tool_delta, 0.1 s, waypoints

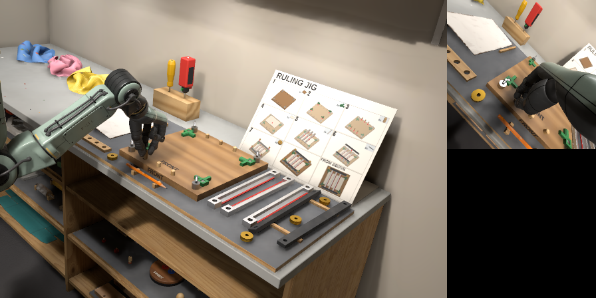R -158 584 1197, 2 100 5, 45 -5 89, 0, tips 20 46 148, 30 61 149, 8 67 150, -14 52 67. Base. Camera 1406, 5 42 91, 99 -12 0

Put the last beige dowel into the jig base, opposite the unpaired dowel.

R500500505500500501500t498505498i500499499m500495498r500500500 B500500500
